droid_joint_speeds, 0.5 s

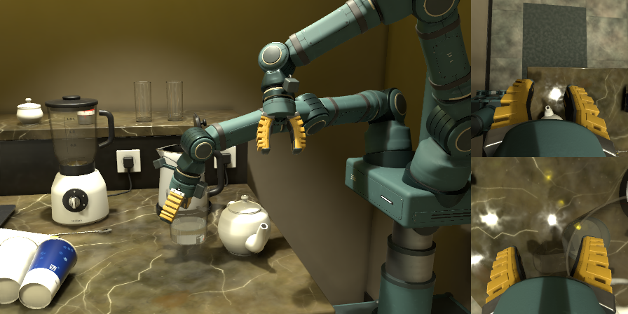R joints -31 95 -59 26 29 62 45, 761 65 108, 30 -15 -94, -43 -90 0, 77. L joints -1 24 5 101 123 -69 115, 549 294 324, 7 50 -86, 99 -14 0, 46. Torso joints 187. Camera 810 1168 533, -18 -95 -25, -98 18 1

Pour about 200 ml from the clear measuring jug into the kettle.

[-0.02, 0.00, -0.01, 0.03, 0.00, -0.02, 0.01, 0.63, 0.00, 0.00, 0.00, 0.00, 0.00, 0.00, 0.00, 0.48, 0.000]
